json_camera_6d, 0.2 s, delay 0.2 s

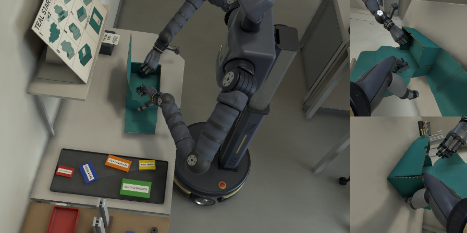R -167 -244 1946, -65 41 64, -4 82 -57, 3, tips 12 36 124, 19 54 125, 5 55 123, -13 55 121, -27 54 109. L -162 -72 1707, -74 35 58, -8 80 -59, 73, tips 15 -3 125, 21 -91 125, 4 -90 125, -13 -91 122, -28 -91 109. Base. Camera 1531, 10 -54 -83
{"right": {"position": [-0.167, -0.244, 1.946], "rotation": [0.762, 0.390, 0.518, -0.037, 0.823, -0.566], "gripper": 0.003, "thumb": [0.012, 0.036, 0.124], "index": [0.019, 0.054, 0.125], "middle": [0.005, 0.055, 0.123], "ring": [-0.013, 0.055, 0.121], "little": [-0.027, 0.054, 0.109]}, "left": {"position": [-0.162, -0.072, 1.707], "rotation": [0.673, 0.479, 0.564, -0.077, 0.804, -0.590], "gripper": 0.073, "thumb": [0.015, -0.003, 0.125], "index": [0.021, -0.091, 0.125], "middle": [0.004, -0.090, 0.125], "ring": [-0.013, -0.091, 0.122], "little": [-0.028, -0.091, 0.109]}, "base": [0.000, 0.000, 0.000]}

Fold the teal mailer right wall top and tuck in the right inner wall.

{"right": {"position": [-0.167, -0.243, 1.946], "rotation": [0.756, 0.396, 0.521, -0.037, 0.820, -0.571], "gripper": 0.000, "thumb": [0.019, 0.074, 0.103], "index": [0.020, 0.035, 0.115], "middle": [0.004, 0.049, 0.120], "ring": [-0.012, 0.050, 0.119], "little": [-0.027, 0.053, 0.108]}, "left": {"position": [-0.223, -0.059, 1.680], "rotation": [0.755, 0.394, 0.524, -0.055, 0.834, -0.549], "gripper": 0.073, "thumb": [0.015, -0.003, 0.125], "index": [0.021, -0.091, 0.125], "middle": [0.004, -0.091, 0.125], "ring": [-0.013, -0.092, 0.122], "little": [-0.028, -0.093, 0.108]}, "base": [0.000, 0.000, 0.000]}
